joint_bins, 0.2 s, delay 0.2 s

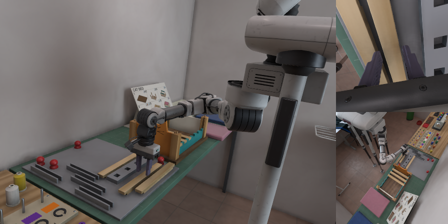R joints 58 82 -101 134 -103 88 -13, 573 57 813, 0 0 -100, 100 -1 0, 35. Torso joints 634. Base. Camera 100 805 1318, 44 -85 -27, -87 -48 10

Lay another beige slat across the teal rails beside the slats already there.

128 127 124 127 125 126 128 82 128 128 128 128
